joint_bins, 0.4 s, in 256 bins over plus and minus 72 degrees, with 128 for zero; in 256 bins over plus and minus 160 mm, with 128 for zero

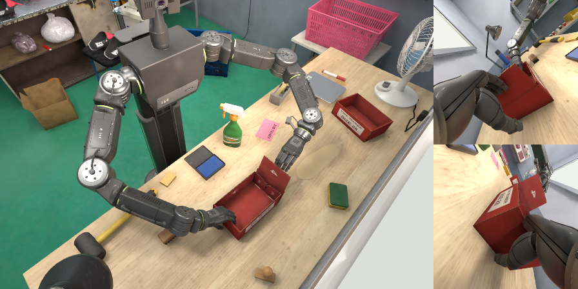R joints 65 45 -81 77 123 -42 -90, 592 -145 23, 36 22 -91, -2 97 23, 24, tips 12 21 105, 17 58 105, 4 58 105, -11 58 102, -23 60 92. L joints 75 48 -85 78 143 -50 -77, 574 137 117, 9 -44 -89, -18 88 -45, 61, tips 12 -2 104, 18 -76 105, 3 -76 105, -11 -77 102, -24 -79 90. Torso joints 768. Base. Camera 838 -388 919, -47 39 -79, 63 77 0

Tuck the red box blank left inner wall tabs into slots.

128 128 128 128 128 128 128 76 128 128 128 128 128 128 128 128 128 128 128 128 128 128 128 120 112 138 119 123 125 126 195 128 128 128 128 128 128 128 128 128 128 128 128 128 128 128 127 128 128 128
